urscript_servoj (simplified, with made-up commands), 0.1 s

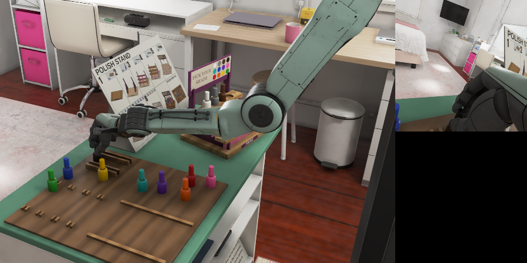R joints 22 22 58 -49 -37 82, 696 -340 67, 38 -18 -90, 29 -91 31, 8, tips 20 43 148, 30 71 150, 8 69 150, -13 48 77. Torso joints 706. Base. Camera 480 900 803, -6 -87 -48, -100 6 2
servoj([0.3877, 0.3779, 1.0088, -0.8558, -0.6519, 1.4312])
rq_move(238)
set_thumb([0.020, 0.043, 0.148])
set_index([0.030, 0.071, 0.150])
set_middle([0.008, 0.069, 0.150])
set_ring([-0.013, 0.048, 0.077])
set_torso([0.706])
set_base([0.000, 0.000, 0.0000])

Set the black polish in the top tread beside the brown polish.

servoj([0.3878, 0.3717, 1.0343, -0.8379, -0.6639, 1.4083])
rq_move(255)
set_thumb([0.020, 0.054, 0.145])
set_index([0.029, 0.066, 0.149])
set_middle([0.008, 0.063, 0.148])
set_ring([-0.013, 0.048, 0.073])
set_base([0.000, 0.000, -0.0005])
